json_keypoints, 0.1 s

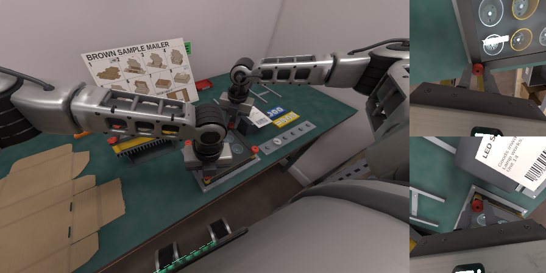R 433 -282 70, -1 0 -100, -71 -71 0, 25. L 275 -106 72, 0 0 -100, -29 -96 0, 25. Base. Head -23 50. Camera 111 -29 460, 59 -25 -76, -39 -92 0
{"right": {"points": [433.9, -282.3, 190.4, 449.0, -266.1, 70.4, 417.3, -298.0, 70.5]}, "left": {"points": [274.7, -105.6, 191.7, 268.0, -127.1, 71.7, 281.1, -84.2, 71.7]}, "base": [0.0, 0.0, 0.000], "head": [-0.396, 0.871]}

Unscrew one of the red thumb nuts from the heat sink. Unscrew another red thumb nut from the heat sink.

{"right": {"points": [434.5, -283.0, 190.4, 438.8, -264.5, 70.4, 428.8, -301.9, 70.5]}, "left": {"points": [274.6, -105.6, 191.7, 278.9, -124.6, 71.7, 270.1, -86.9, 71.7]}, "base": [-0.1, 0.0, 0.000]}
